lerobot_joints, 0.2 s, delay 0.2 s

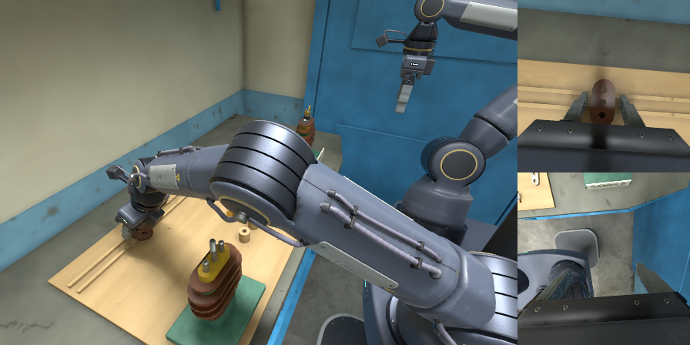R joints -3 -31 -3 113 -22 97 -2, 199 -320 288, 0 0 -100, 0 -100 0, 110. L joints 3 57 11 65 -48 36 -152, 722 186 38, 50 -1 -87, -1 -100 0, 54. Torso joints 500. Base. Camera 250 502 534, 34 -76 -56, -91 -42 2
{"right_j1.pos": -3.3, "right_j2.pos": -30.6, "right_j3.pos": -2.6, "right_j4.pos": 112.9, "right_j5.pos": -21.5, "right_j6.pos": 97.5, "right_j7.pos": -1.8, "right_grip.pos": 100, "left_j1.pos": 3.1, "left_j2.pos": 57.1, "left_j3.pos": 10.8, "left_j4.pos": 64.6, "left_j5.pos": -48.1, "left_j6.pos": 36.2, "left_j7.pos": -151.7, "left_grip.pos": 49, "t1.pos": 500.5, "forward.pos": 0.0, "left.pos": 0.0, "turn_left.pos": 0.0}

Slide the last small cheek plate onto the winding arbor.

{"right_j1.pos": -3.3, "right_j2.pos": -30.6, "right_j3.pos": -2.6, "right_j4.pos": 112.9, "right_j5.pos": -21.5, "right_j6.pos": 97.5, "right_j7.pos": -1.8, "right_grip.pos": 100, "left_j1.pos": 3.2, "left_j2.pos": 57.3, "left_j3.pos": 10.7, "left_j4.pos": 64.5, "left_j5.pos": -48.2, "left_j6.pos": 36.0, "left_j7.pos": -151.6, "left_grip.pos": 28, "t1.pos": 500.5, "forward.pos": 0.1, "left.pos": 0.0, "turn_left.pos": 0.0}
